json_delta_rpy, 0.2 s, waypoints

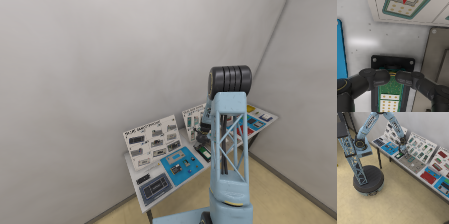R 602 -184 841, 0 0 -100, 40 -92 0, 7, tips 0 -16 158, 30 122 159, 0 14 160, -30 119 162. Base. Camera 27 189 1635, 82 -13 -56, -16 -99 0

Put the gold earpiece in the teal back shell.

{"arm": {"position": {"x": 0.0, "y": 0.0, "z": -0.1}, "grip": 0.05, "thumb": {"thumb_x": 0.0, "thumb_y": -1.0, "thumb_z": 0.0}, "index": {"index_x": 0.0, "index_y": 0.3, "index_z": -0.2}, "middle": {"middle_x": 0.0, "middle_y": 1.0, "middle_z": 0.0}, "ring": {"ring_x": 0.0, "ring_y": 1.2, "ring_z": -0.2}}, "base": {"forward": 0.2, "left": 0.0, "turn_left": 0.0}}
